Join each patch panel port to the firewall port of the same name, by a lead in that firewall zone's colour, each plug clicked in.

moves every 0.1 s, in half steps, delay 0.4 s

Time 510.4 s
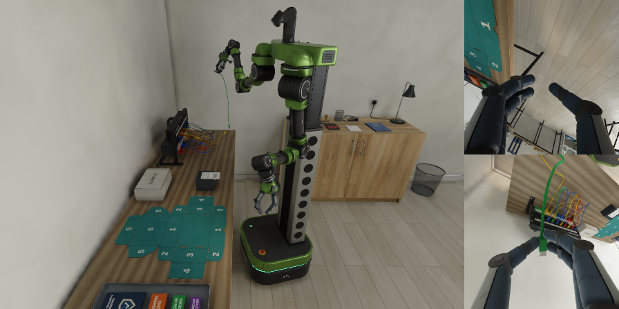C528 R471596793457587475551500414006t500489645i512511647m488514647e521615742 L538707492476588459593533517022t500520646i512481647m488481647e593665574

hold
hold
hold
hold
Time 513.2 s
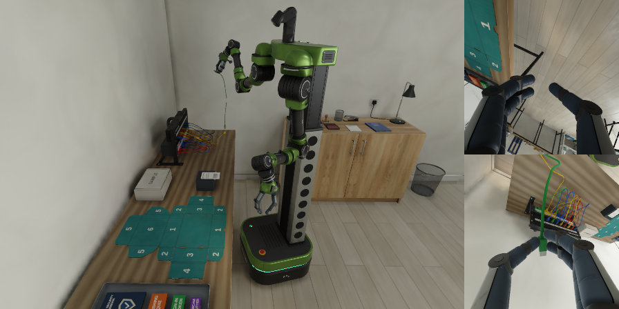C528 R471596793457587475551500414006t500489645i512511647m488514647e521615742 L538707492476588459593533517022t500520646i512481647m488481647e593665574

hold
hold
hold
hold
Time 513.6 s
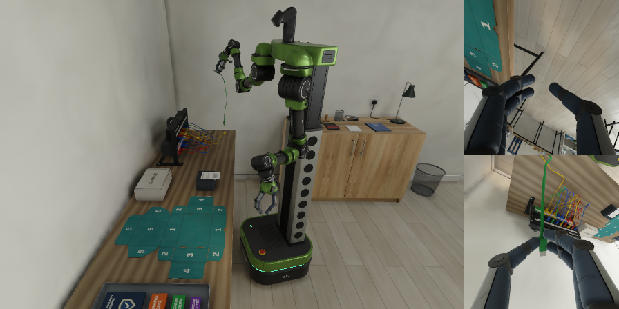C528 R471596793457587475551500414006t500489645i512511647m488514647e521615742 L538707492476588459593533517022t500520646i512481647m488481647e593665574

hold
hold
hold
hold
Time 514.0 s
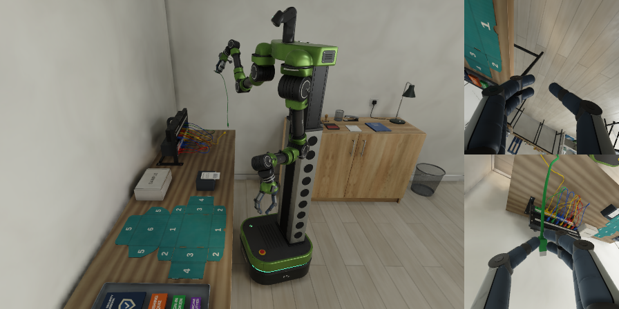C528 R471596793457587475551500414006t500489645i512511647m488514647e521615742 L538707492476588459593533517022t500520646i512481647m488481647e593665574

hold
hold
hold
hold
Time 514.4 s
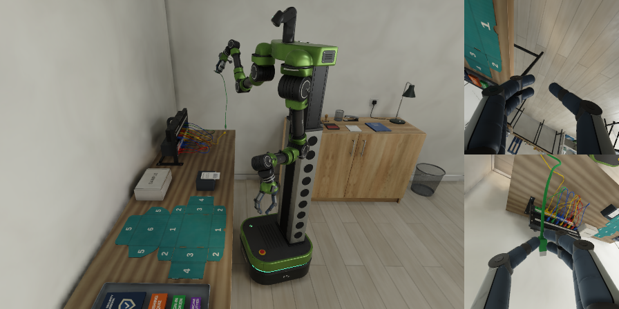C528 R471596793457587475551500414006t500489645i512511647m488514647e521615742 L538707492476588459593533517022t500520646i512481647m488481647e593665574

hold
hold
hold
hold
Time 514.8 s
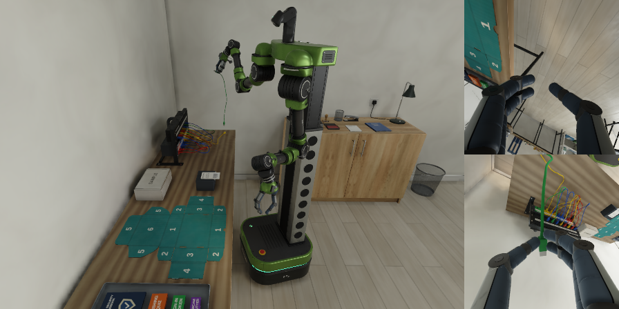C528 R471596793457587475551500414006t500489645i512511647m488514647e521615742 L538707492476588459593533517022t500520646i512481647m488481647e593665574

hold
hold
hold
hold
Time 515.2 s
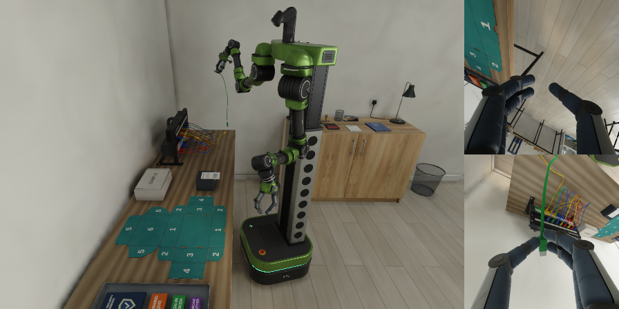C528 R471596793457587475551500414006t500489645i512511647m488514647e521615742 L538707492476588459593533517022t500520646i512481647m488481647e593665574

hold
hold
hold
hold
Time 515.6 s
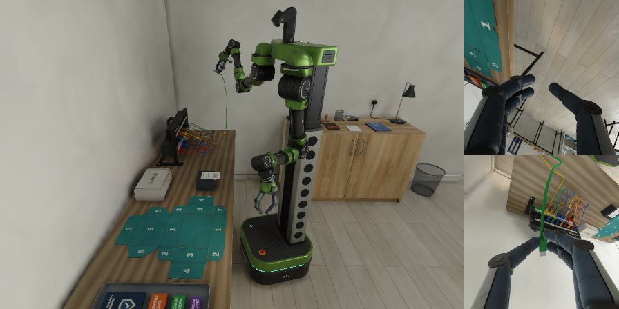C528 R471596793457587475551500414006t500489645i512511647m488514647e521615742 L538707492476588459593533517022t500520646i512481647m488481647e593665574

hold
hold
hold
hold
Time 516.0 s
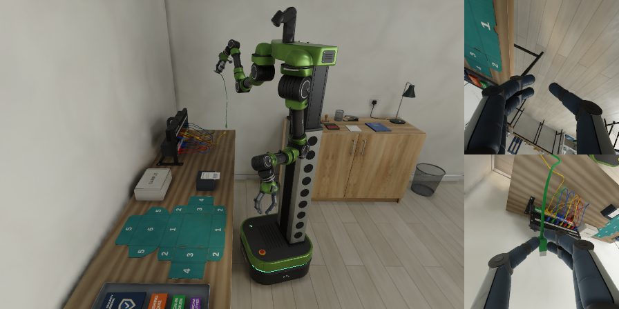C528 R471596793457587475551500414006t500489645i512511647m488514647e521615742 L538707492476588459593533517022t500520646i512481647m488481647e593665574

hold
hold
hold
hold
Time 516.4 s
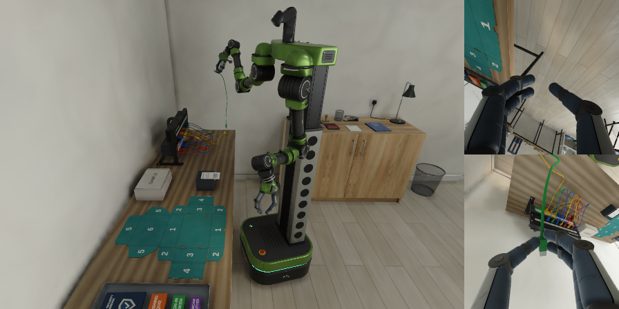C528 R471596793457587475551500414006t500489645i512511647m488514647e521615742 L538707492476588459593533517022t500520646i512481647m488481647e593665574

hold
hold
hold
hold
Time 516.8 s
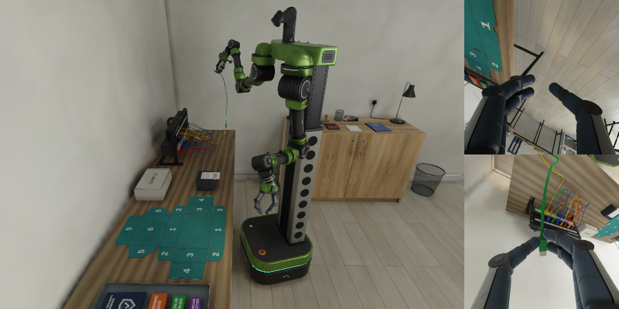C528 R471596793457587475551500414006t500489645i512511647m488514647e521615742 L538707492476588459593533517022t500520646i512481647m488481647e593665574

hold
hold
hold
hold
